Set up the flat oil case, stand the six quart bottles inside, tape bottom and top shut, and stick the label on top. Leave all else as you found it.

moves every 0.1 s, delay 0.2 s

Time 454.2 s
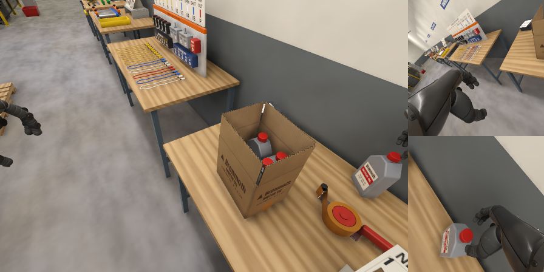C543 R674617358500600500557500582058t515510624i524583626m506583625r490540566l478539560e633553266 L413562313501599514491514401058t515489624i524417626m506416626r490460566l479461559e364554228 E500543

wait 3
R499499500
R498499501
hold
hold
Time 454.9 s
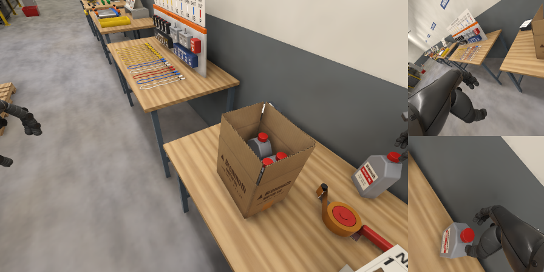C543 R674618358500600500557500582058t515510624i524583626m506583625r490540566l478539560e633553267 L413562313501599514491514401058t515489624i524417626m506416626r490460566l479461559e364554228 E500543

hold
R498505500501502500500t500503500i500497500m500497500
R497512499501503500500t500508500i500492500m500492500
R497519499t500512500i500488500m500488500
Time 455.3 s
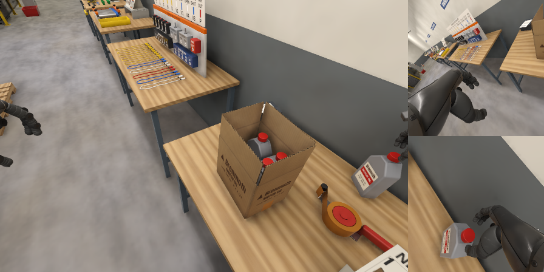C543 R674618359500600500557500582058t515510624i524583626m506583625r490540566l478539560e633553267 L413562313501599514491514401058t515489624i524417626m506416626r490460566l479461559e364554228 E500543

R498520499t500511500i500488500m500488500
R499515500t500510500i500487500m500488500
R499507500t500510500m500489500
R499502500t500505499i499496499m500496499
